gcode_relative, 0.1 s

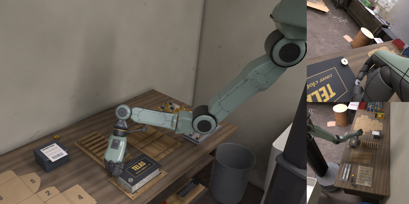R 382 512 50, 0 -1 -100, -64 77 -1, 5, tips 22 38 128, 24 71 131, 8 53 78, -13 50 70. Base. Camera -426 928 899, 71 -52 -48, -57 -82 3

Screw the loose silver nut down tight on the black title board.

G91 G1 X0.8 Y-0.2 Z0.1 A0.3 B-0.2 C-7.9 S0.0
M100 (index) 0.1 -0.9 -1.0
